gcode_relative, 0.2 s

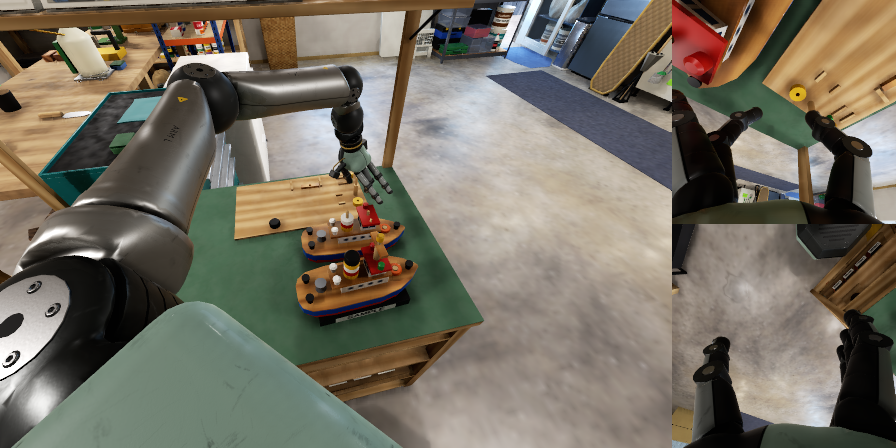R 379 -395 1179, 0 1 -100, 0 100 1, 126, tips 0 -75 145, 23 74 147, 0 74 147, -23 74 147. L 686 328 988, 19 -8 -98, 19 98 -4, 50, tips 0 35 145, 23 -103 129, 0 -33 147, -23 -103 129. Base. Head 33 48. Camera 121 42 1510, 56 36 -75, 54 -84 0

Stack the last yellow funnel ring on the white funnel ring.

T2 G91 G1 X26.4 Y7.5 Z-34.9 A0.0 B0.1 C5.9 S50.5
